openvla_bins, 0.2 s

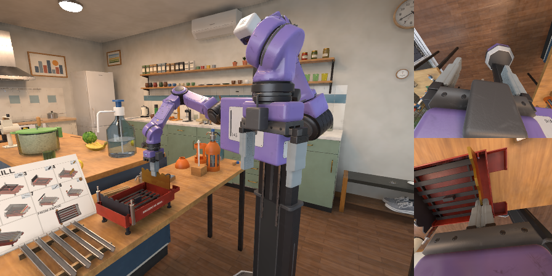R -257 175 1051, 1 98 20, 54 -17 82, 4. L 111 58 387, 1 98 20, -57 -16 81, 94. Base. Camera 540, -1 -98 -20

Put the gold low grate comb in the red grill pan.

128 136 131 128 128 128 0 128 128 128 128 128 128 255 128 128 128
